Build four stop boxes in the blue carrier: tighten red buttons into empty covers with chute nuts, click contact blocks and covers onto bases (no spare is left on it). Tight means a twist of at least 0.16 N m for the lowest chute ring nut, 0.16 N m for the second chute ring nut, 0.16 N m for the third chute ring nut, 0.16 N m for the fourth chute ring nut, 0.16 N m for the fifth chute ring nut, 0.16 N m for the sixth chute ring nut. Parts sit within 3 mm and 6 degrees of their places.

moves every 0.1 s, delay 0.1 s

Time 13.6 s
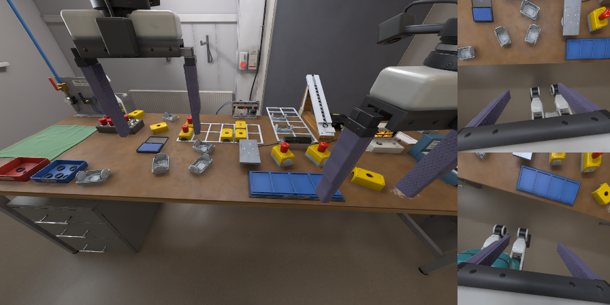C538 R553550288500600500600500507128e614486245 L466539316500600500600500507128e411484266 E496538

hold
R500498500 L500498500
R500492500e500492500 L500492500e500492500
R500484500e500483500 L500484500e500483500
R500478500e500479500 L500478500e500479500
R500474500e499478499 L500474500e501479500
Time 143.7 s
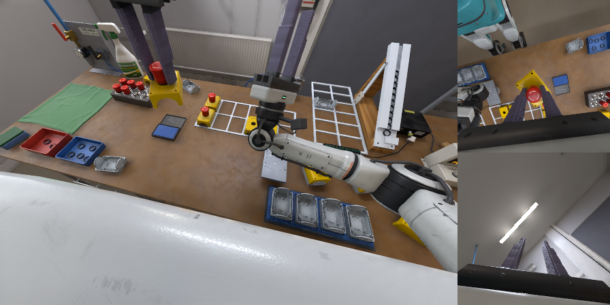C557 R537524354522421557572553545046e586572275 L462555332499600499405499530036e397498297 E513557

R537520547476502507500 L503554515500488500500e501518511
R537525546476501509500 L507555513500489499500e505517512
R536531543475500510500 L513554511501490499500e510517514
R535536538474499511500 L516552508501492500500e514516515
R534541533475498514500 L517545505501494500500e515514514
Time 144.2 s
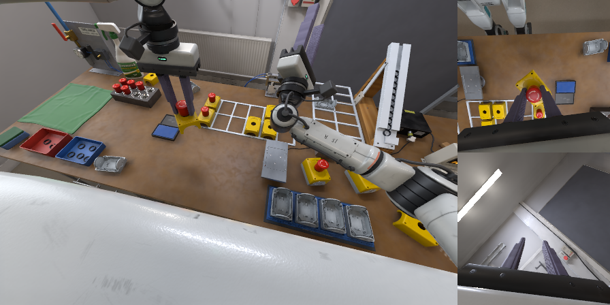C557 R557538378533460585561578513046e593570273 L467586339499600499400499510036e402508305 E513557

R533543528476498516500 L514534503501495500500e512512511
R530545520476498517500 L508518502500497499500e507507506
R528547514477499518500 L502505501500499499500
R525548507479500520500e507498496
R523549501479502521500e507497497
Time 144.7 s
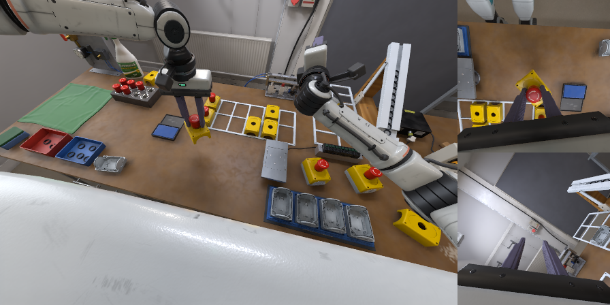C557 R574564388536511593531592477046e598569270 L471596340500600499400500505036e405511308 E513557

R520548495479503521500e506497497
R519547490478503520500e506497497
R518546483477504518500e506497497
R515544477476504516500e506496498
R513541472475503514500e506495498
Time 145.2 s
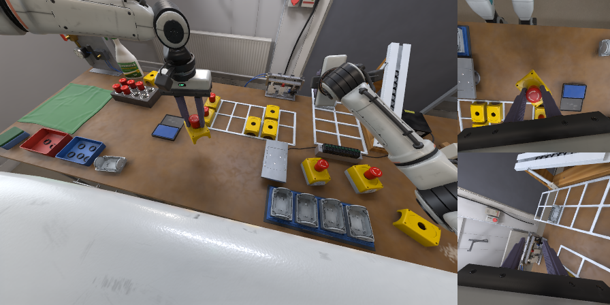C557 R584590381529560575496579438046e602568268 L471596339500600499400500505036e405511308 E513557

R512538467475501512500e506495498
R510534461474500511500e506494498
R508530457474501511500e505494500
R508524454474501510500
R507518451473500510500
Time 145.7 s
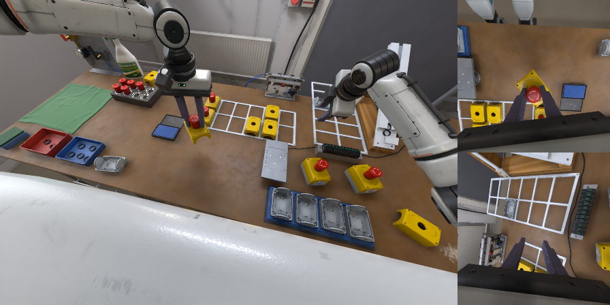C557 R590607359513592536482538409046e605565267 L471596339500600499400500505036e405511308 E513557

R506512449473500510500
R505511450475501509500
R504516466483501506500
R502522483491500503500
R501515494
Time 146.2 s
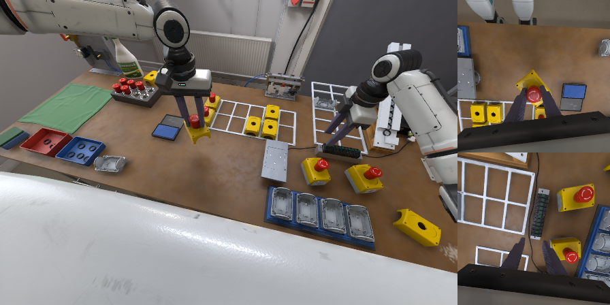C557 R592616338500600500480500402046e606565266 L471595340500600499400500505036e405511308 E513557

R500505499
hold
R500500500
R501501500
R502505500500502500500
R502510500500503500500
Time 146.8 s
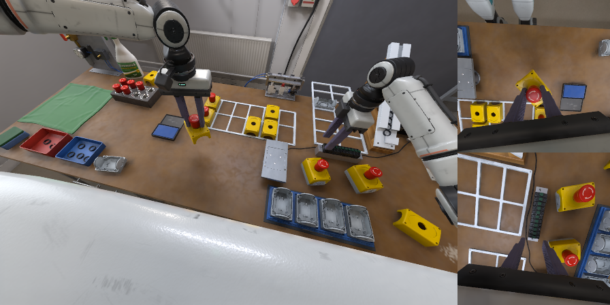C557 R593618338500600500479500402046e606566266 L471595340500600499400500505036e405511308 E513557

R501514501
R501516501
R500514500
R500510499
R500505500
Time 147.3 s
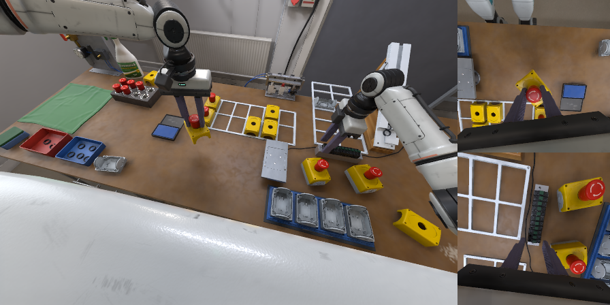C557 R593625338500600499477499403046e605569265 L471595339500600499400500505036e405511308 E513557

hold
hold
R500500500501501500479
hold
R500500500500500500500
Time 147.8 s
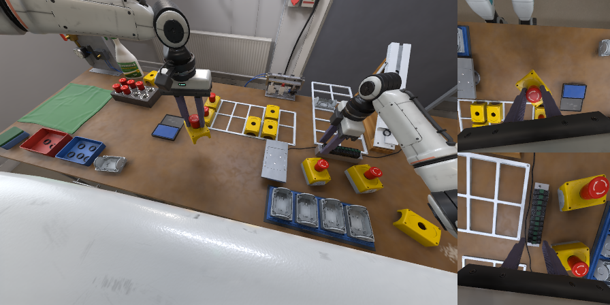C557 R593626338500600500476500403046e605569264 L471595340500600499400500505036e405511308 E513557

hold
hold
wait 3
R500487500e504492502
R500475500
R500470500
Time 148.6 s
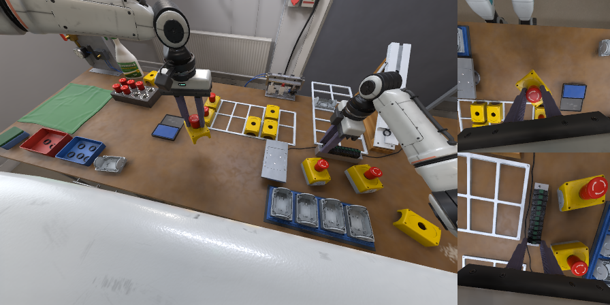C557 R593622338500600500477500403035e606566265 L471595339500600499400500505036e405511308 E513557

R501470500
R501470500
R500472500e506481505
R500483500e506484503
R500494500
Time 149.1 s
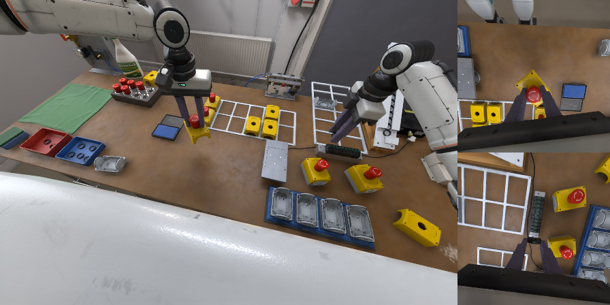C557 R593606339500600500476500403035e608559267 L471596340500600499400500505036e405511308 E513557

hold
hold
B500500497
B500500489
B500500478
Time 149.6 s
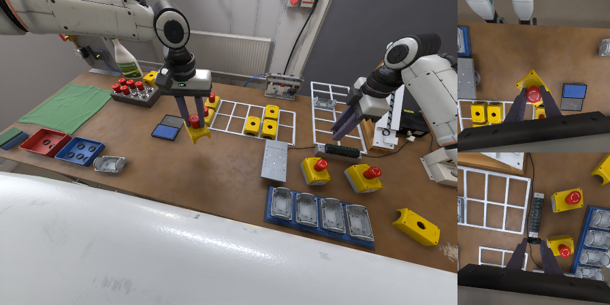C557 R593606338500600500476500403035e608559267 L471596340500600499400500505036e405511308 E513557

R501501499 L502500500 B500500466
B500500455
R501500499 B500500446
B500500439
R501500499 B500500433
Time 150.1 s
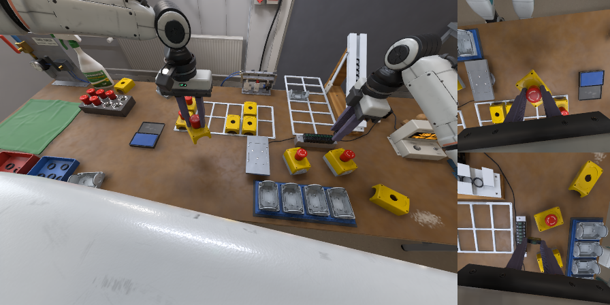C557 R593606338500600500476500403035e609559267 L471596340500600499400500505036e406511308 E513557

L501499500 B500500428
B500500425
B500500425
B500500426
B500500429
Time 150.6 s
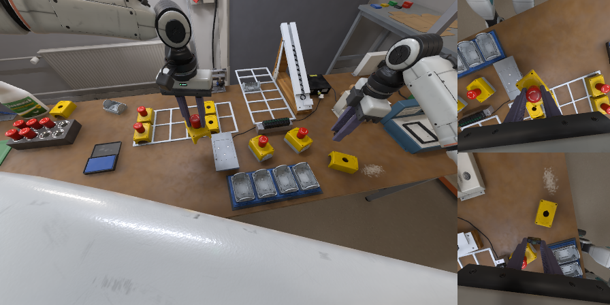C557 R594606338500600500476500403035e609559267 L471596340500600499400500505036e406511308 E513557

B500500434
B500500441
R499500500499500499500 L499500500 B500500449
B500500459
B500500469
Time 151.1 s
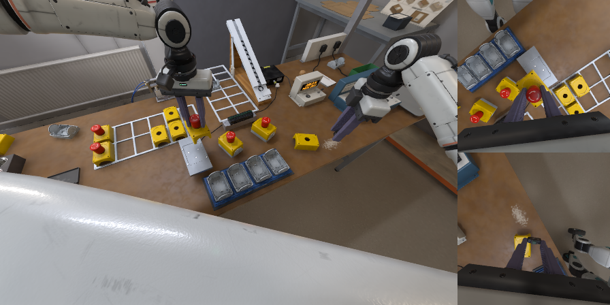C557 R593606338500600500476500403035e608559267 L471596340500600499400500505036e406511308 E512557

R500499501 B500500480
L499500499 B500500492
R499500501
hold
hold
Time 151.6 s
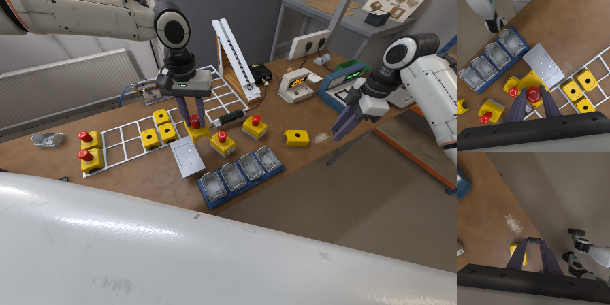C557 R593606338500600499476500403035e608559268 L471596339500600499400500505036e405511308 E513557

hold
hold
R483502496500494500500e501498500
R464505493500487500500e502495501
R452507490500483500500e498497504
R446508488499481501500e493501506
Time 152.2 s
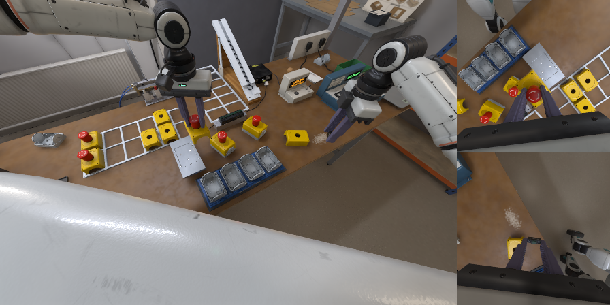C557 R583607336501600500489500401035e608557268 L471596339500600499400500505036e405511308 E513557

R444507487499480501500e490499509
R444507487499479501500e487501511
R444508487499480501500e482505513
R444509487500480501500
R447510487500481501500
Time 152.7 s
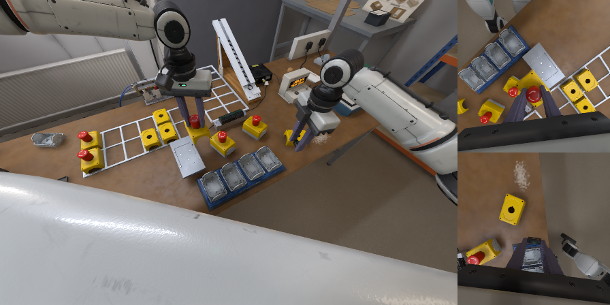C557 R552612329501600499528499404035e599559275 L471595339500600499400500505036e405511308 E513557

R454513488499483501500
R471519493500489501500
R489523498
R498516499
hold
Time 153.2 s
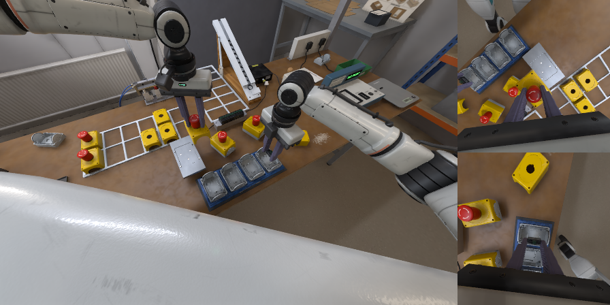C557 R535621325500600499547499412035e592564277 L471595339500600499400500505036e405511308 E513557

R501500500500500500500
hold
R501502500
R501509501
R501517502
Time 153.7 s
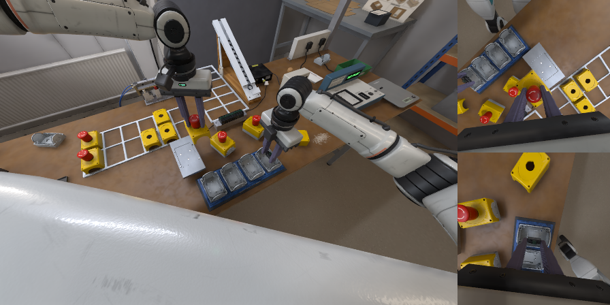C557 R536623325500600499547499412035e592565277 L471595339500600499400500505036e405511308 E513557

R500518502501500501500
R500514501
R500507500
R500502500
hold
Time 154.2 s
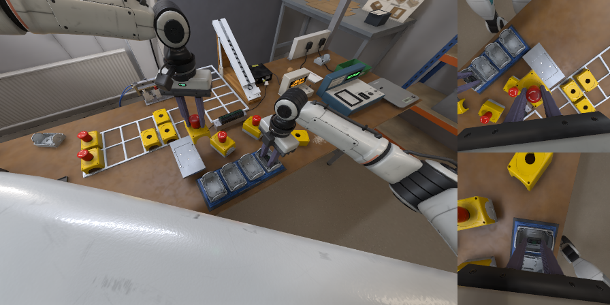C557 R535629325499600500547500412035e592568275 L471595339500600499400500505036e405511308 E513557

hold
R500503500
R500506500
R500508500
R500511500
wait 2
R501505500
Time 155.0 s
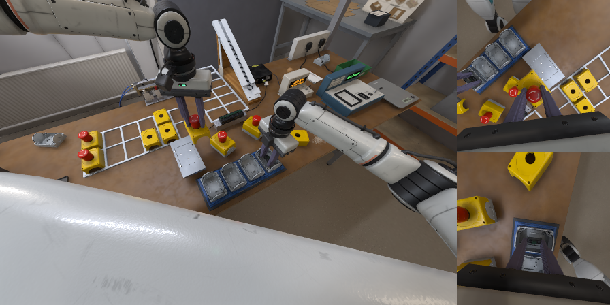C557 R535630326500600500547500412035e592568276 L471595340500600499400500505036e405511308 E513557

R501501499e502497501
R500498500
R500496500
hold
hold
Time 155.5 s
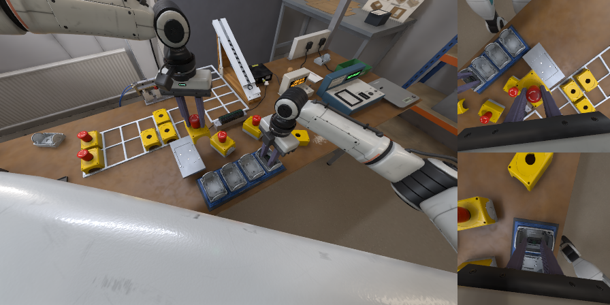C557 R535629325499600500547500412035e592567276 L471595339500600499400500505036e405511308 E513557

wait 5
R499501500
R499503500500500500510
R500503500500500500508
hold
hold
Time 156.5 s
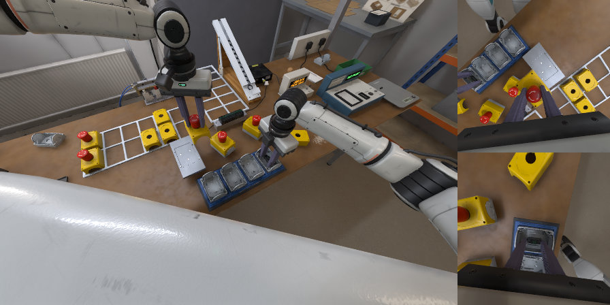C557 R535630325499600500547500412043e592567276 L471595339500600499400500505036e405511308 E513557

hold
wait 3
R500489500
R501478500
R503474500
R508475499 L502500499
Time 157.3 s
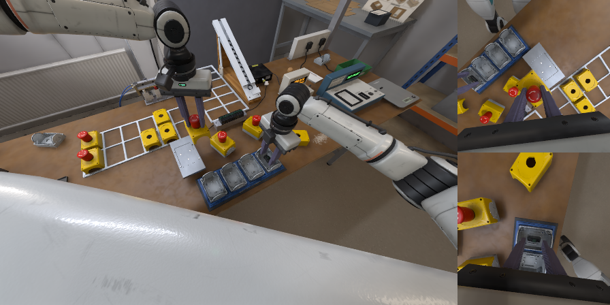C557 R536623325499600500547501412043e593564276 L471595339500600499400500505036e405511308 E513557

R523480496 L514502497
R538483494 L528505493
R547484492 L540507490e531498512
R551483490 L546507489e539499513
R552483489 L548508488e541500511
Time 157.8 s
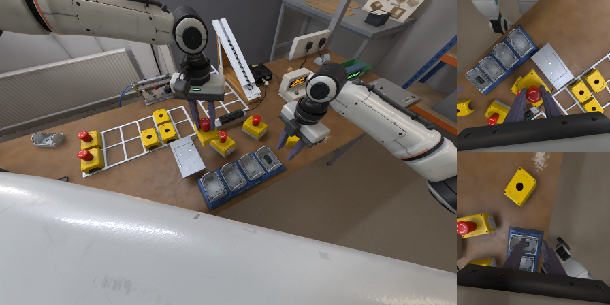C557 R554613322499600500547501412043e608559268 L485598336499600499400500505036e419511313 E513557

R552484489 L548508487500499499500
R552484489 L548507487
R552484488e525484472 L547507486
R551484487499500499500e523482472 L547508486
R550484487e519485473 L547508485
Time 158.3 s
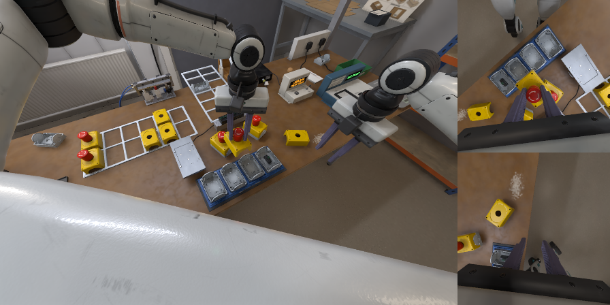C557 R583603316499600500547501412043e623551252 L511603329500600499400500504036e443514316 E513557

R542486489 L547508485501499500500
R532489491 L545507486e543508493
R518494495 L537506488e535506492
L528504491e525505493
R500500500 L515502495e512503496
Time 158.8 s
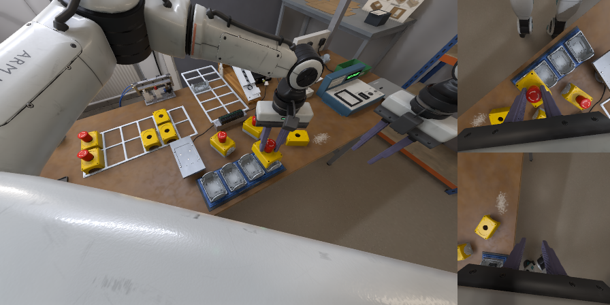C557 R600598312499600500548500412043e627547244 L535607321499600499400499503036e465519313 E513557

L504501498500500499500e502500499
L500500500
hold
L500500502
L499503510
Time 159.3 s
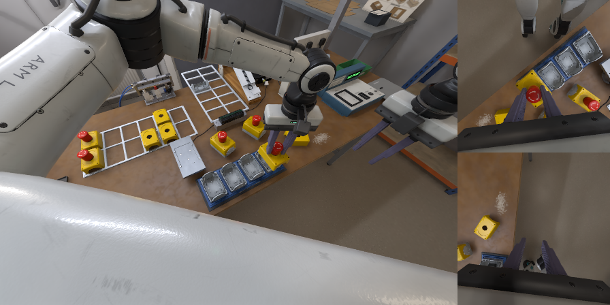C557 R600597312499600500547500412043e628548244 L537607321500600499400500503036e466519313 E513557

L498507516500501500500
L498514513
L499519507
L500519502
L501516500
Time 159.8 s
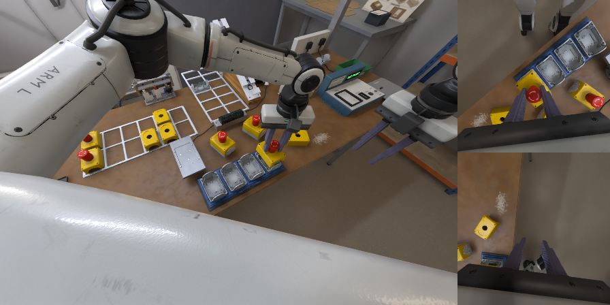C557 R600597312500600500547500412043e628548244 L537614326500600499400500504036e466525313 E513557

L501513500
L500509500e503501499
L500505500e501498499
L500501500
hold
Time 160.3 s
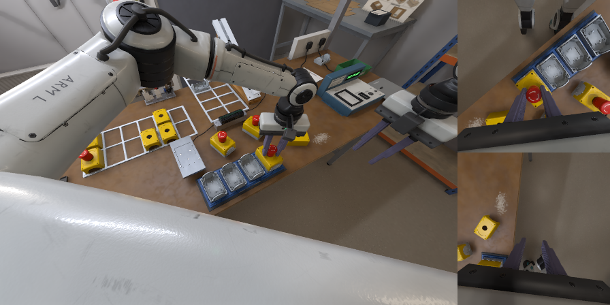C557 R600597312499600500547500412043e627548244 L537619326500600499400500504036e467527313 E513557

hold
hold
L500500499500500500510
L500500499500500500509
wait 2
L500501500
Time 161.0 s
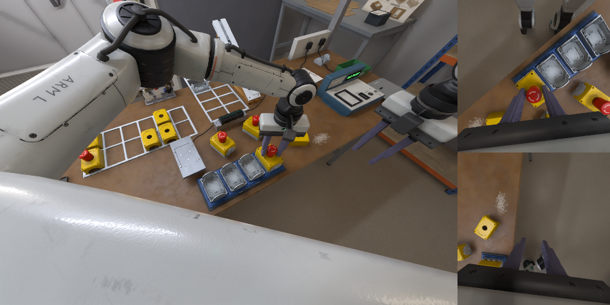C557 R600598312499600500547500412043e628548244 L537619326500600499400500504045e467527313 E513557

L500503500
L500506500
L500507500
L500508500
R500501500 L500511500
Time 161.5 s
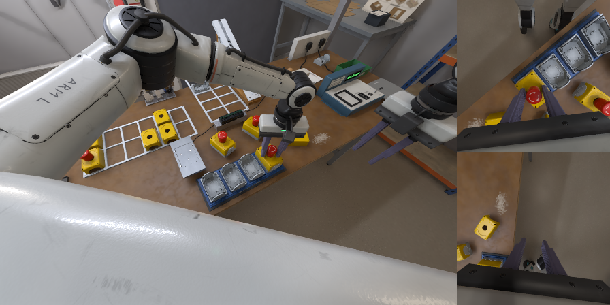C557 R600598312500600500547500412043e628548244 L537620326500600500400500504045e468528313 E513557

L500513500
L499513500
L499511500
L499504500
L499496500500500500481
L500495500
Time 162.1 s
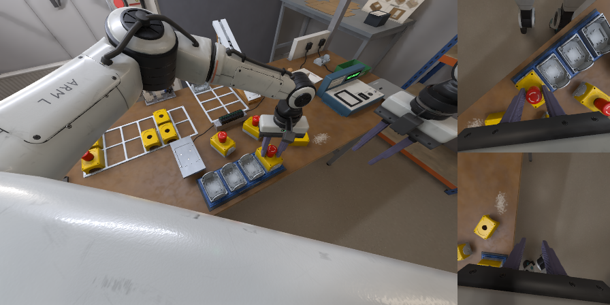C557 R600598311499600500547500412043e628548244 L537620326500600499400500504045e467528313 E513557

L500496500
hold
L500498500
L501493500
L501489500
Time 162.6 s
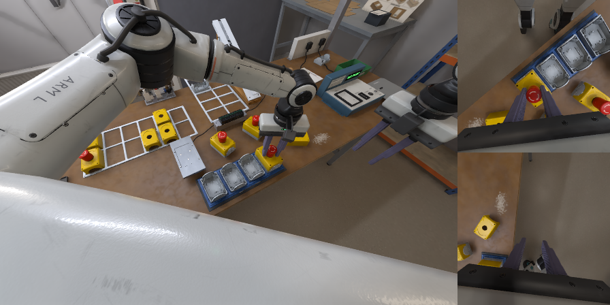C557 R600598311499600500547500412043e628548244 L537619326500600500400500504036e467526313 E513557

L500492500
hold
hold
L500504500
L500509500
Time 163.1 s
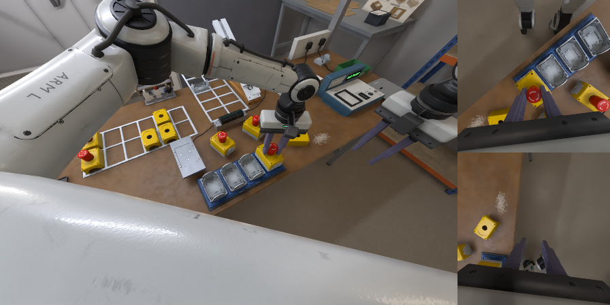C557 R600598311499600500547500412043e628548244 L537616326500600500400500504036e466526313 E513557

L500508500
L500505500500500500510
L500502500500500500509
hold
hold
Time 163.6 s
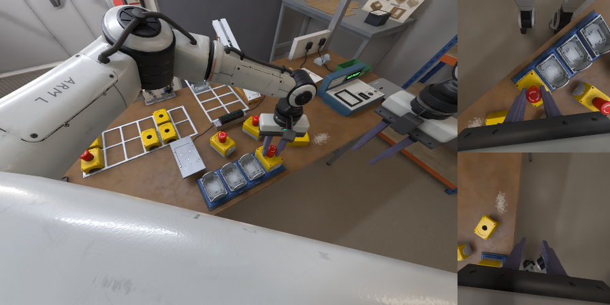C557 R600598312499600500547500412043e628548244 L537619326500600500400500504046e467528313 E513557

hold
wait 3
L500484500e499487499
L500469500
L500465500
L500469499
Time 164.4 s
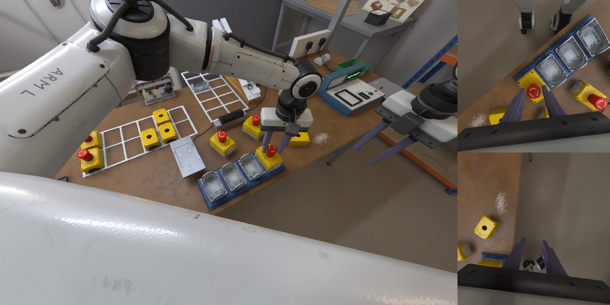C557 R600597311499600499547500412043e628548244 L537610326500600500400500504045e465521313 E513557

L500482500
hold
L500500500
hold
B500500501
B500500506
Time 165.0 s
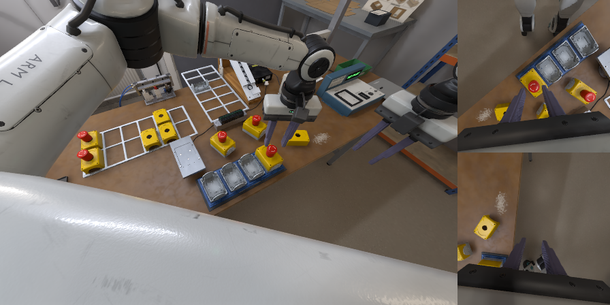C557 R600597312499600500547500412043e628548244 L537604326500600500400500504045e465519313 E513557

B500500515
B500500525
R499500501 L499500501 B500500535
B500500545
B500500553
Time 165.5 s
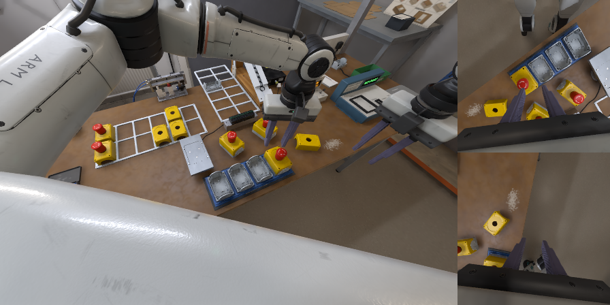C557 R600597312499600500547500412043e627548244 L536604326500600500400500504045e465519313 E513557

L499500500 B500500560
R499500501 B500500567
B500500572
B500500574
B500500576
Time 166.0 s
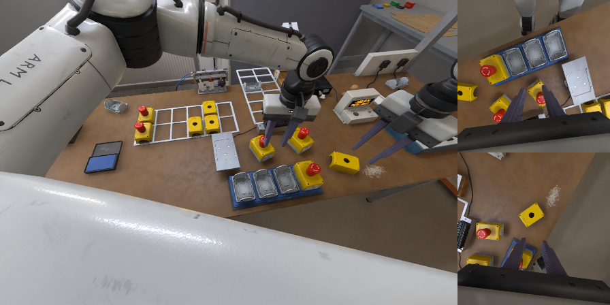C557 R600597312499600499547500412043e627548245 L536604326500600500400500504045e465519313 E513557

B500500577
B500500576
B500500573
B500500569
B500500564
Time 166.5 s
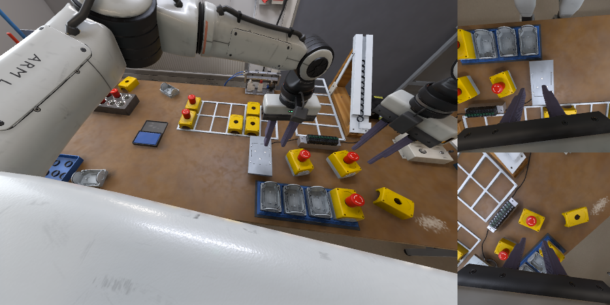C557 R600597312499600499547500412043e627548245 L536604326500600500400500504045e465519313 E513557

B500500558
B500500550
R501500499 B500500541
B500500532
L501500500 B500500522
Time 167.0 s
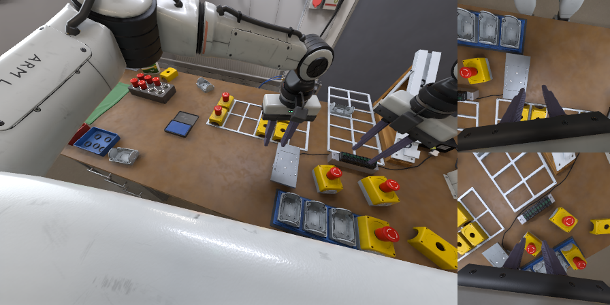C557 R600597312500600499547500412043e627548244 L536604326500600499400500504045e465519313 E513557

B500500512
R501500499 L501500499
hold
hold
hold
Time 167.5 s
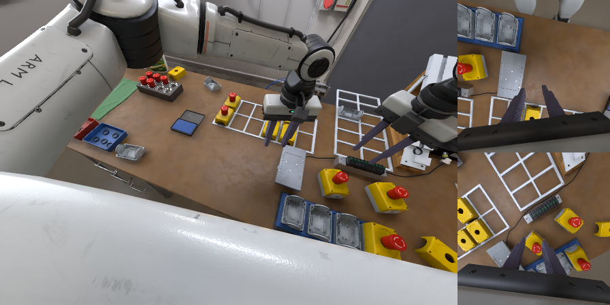C557 R600597312500600500547500412043e628548244 L537604326500600500400500504045e465519313 E513557

hold
R515503503502496499494
R531506506505492498500
R542508507507489497500
R548508508508487495500
R551508509508487495500
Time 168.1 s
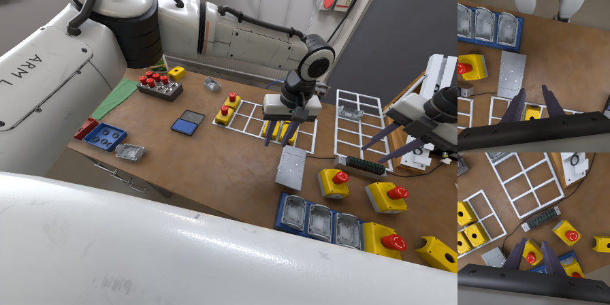C557 R614600314502600508559505419037e630547236 L537604326500600500400500504045e465519313 E513557

R551507509508487494500
R551506509508486493500
R551506508508486493500
R552505507508487493500
R552505507507487493500
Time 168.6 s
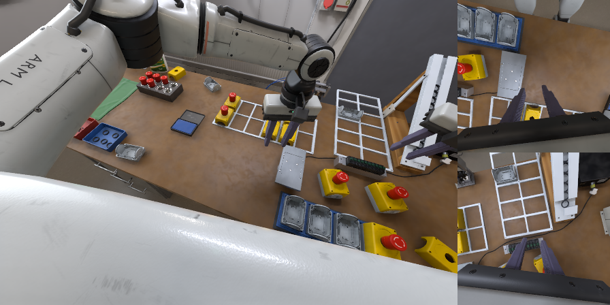C557 R643604319509597524579508439037e632545228 L537604326500600500400500504045e465519313 E513557

R551503507507487492500
R550503507507487491500
R548504507507488491500e500500499
R543506508506490492500e499501504
R529512509504494495500e498505510
